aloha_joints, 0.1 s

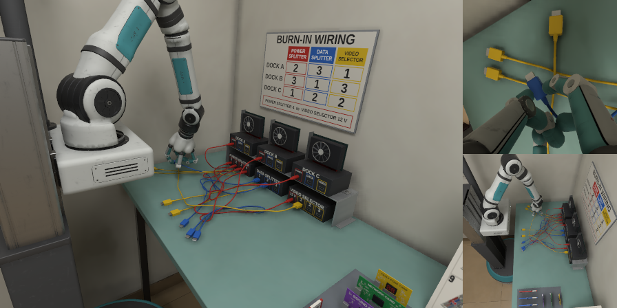R joints -22 31 132 67 28 37, 381 252 861, -9 43 -90, 18 -88 -44, 39, tips 0 28 100, 15 -1 145, 16 22 108, -16 22 108, -14 -6 145. Torso joints 713. Base. Camera -43 -704 1305, 56 75 -36, 81 -58 6
[-0.392, 0.541, 2.304, 1.177, 0.490, 0.652, 0.24, 0.000, 0.028, 0.100, 0.015, -0.001, 0.145, 0.016, 0.022, 0.108, -0.016, 0.022, 0.108, -0.014, -0.006, 0.145, 0.713, 0.000, 0.000, 0.000]

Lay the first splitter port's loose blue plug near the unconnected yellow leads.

[-0.341, 0.556, 2.317, 1.052, 0.584, 0.490, 0.24, 0.000, 0.028, 0.100, 0.005, -0.002, 0.140, 0.016, 0.022, 0.108, -0.016, 0.022, 0.108, -0.004, -0.003, 0.140, 0.713, 0.000, 0.000, 0.000]
